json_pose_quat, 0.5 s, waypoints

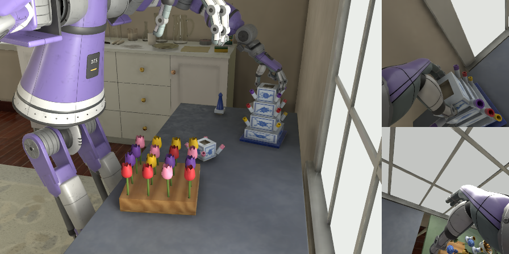R 486 -249 526, 0 0 -100, 100 0 0, 96, tips 15 -12 123, 21 106 124, 4 106 125, -13 107 122. L 426 527 204, 0 0 -100, -100 -6 0, 65, tips 15 -6 125, 24 -86 125, 6 -86 125, -11 -44 55. Base. Camera 763 -784 622, -42 82 -40, 89 46 1
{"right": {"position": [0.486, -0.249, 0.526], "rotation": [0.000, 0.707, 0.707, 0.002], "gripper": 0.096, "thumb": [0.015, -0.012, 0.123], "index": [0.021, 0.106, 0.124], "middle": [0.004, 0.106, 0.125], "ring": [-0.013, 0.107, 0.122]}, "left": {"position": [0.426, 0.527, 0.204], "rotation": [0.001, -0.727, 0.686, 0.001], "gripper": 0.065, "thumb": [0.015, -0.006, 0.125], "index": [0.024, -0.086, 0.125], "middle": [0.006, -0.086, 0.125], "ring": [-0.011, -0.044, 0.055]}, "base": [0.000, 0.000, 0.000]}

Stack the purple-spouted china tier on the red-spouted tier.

{"right": {"position": [0.485, -0.250, 0.526], "rotation": [0.000, 0.707, 0.707, 0.000]}, "left": {"position": [0.425, 0.527, 0.203], "rotation": [0.001, -0.724, 0.689, 0.001], "gripper": 0.085, "thumb": [0.016, 0.005, 0.125], "index": [0.024, -0.098, 0.125], "middle": [0.007, -0.098, 0.125], "ring": [-0.010, -0.042, 0.060]}}
